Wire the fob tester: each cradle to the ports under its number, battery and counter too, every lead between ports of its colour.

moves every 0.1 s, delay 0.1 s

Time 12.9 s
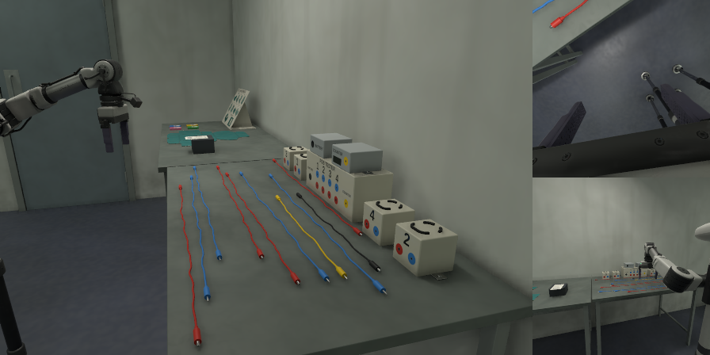C517 R382562532500600499497499400110e298535528

hold
R500498500
R500492500e500492500
R500484500e500483500
R500477500e500477500
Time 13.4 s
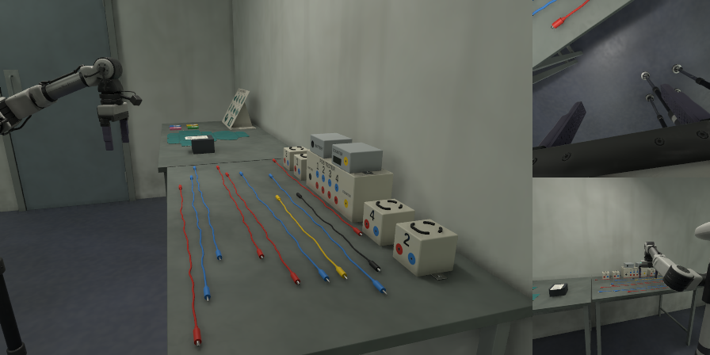C517 R382558532500600499496499400110e298531528

R500473500e501476500
R500475500e501478500
R500480500e500480500
R500481500e500480500
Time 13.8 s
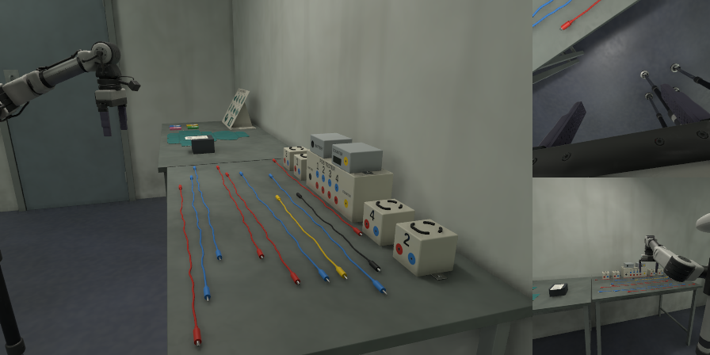C517 R382548532500600499496499400110e298521528

R500481500e500480500
R500480500e500480500
R500482500e499481500
R500487500e499484500
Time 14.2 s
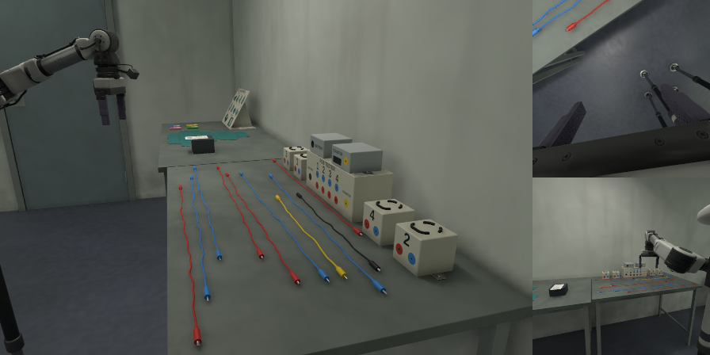C517 R382540532500600499496499400110e298515528

hold
hold
R500500500
hold
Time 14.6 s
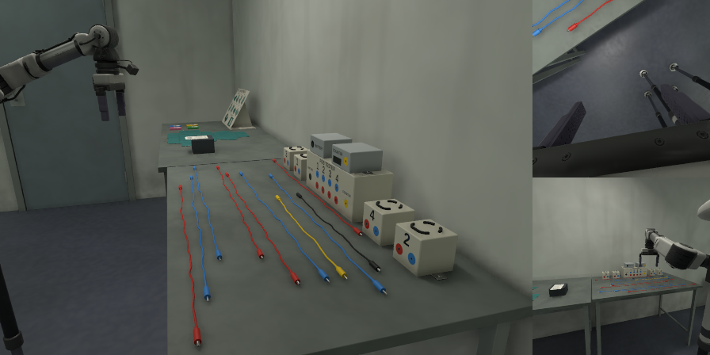C517 R382538532500600499497499400110e298511528

hold
hold
Re503511503
Re509522506
Re511524506
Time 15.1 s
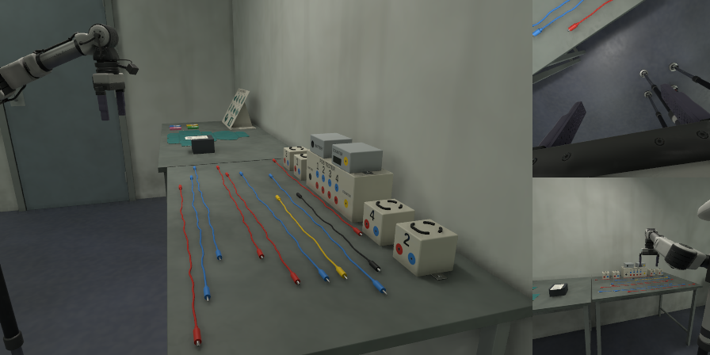C517 R382538532500600499496499400110e299515529

hold
hold
hold
B503501501
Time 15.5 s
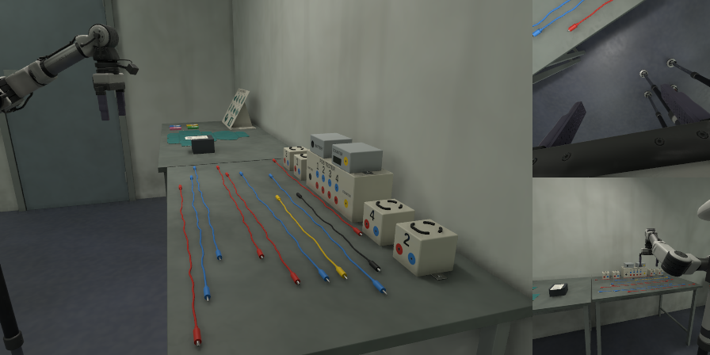C517 R382538532500600499496499400110e301519530

B510504505
B520508510
B530513516
R501501501 B539517520
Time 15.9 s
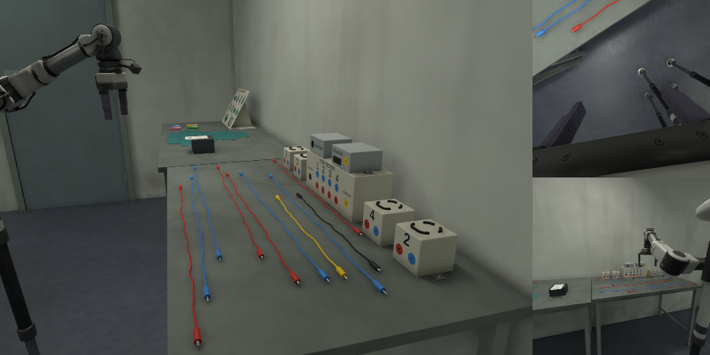C517 R385538535500600500498500400110e304519531

B547520524
B553522527
B558525530
B561526531
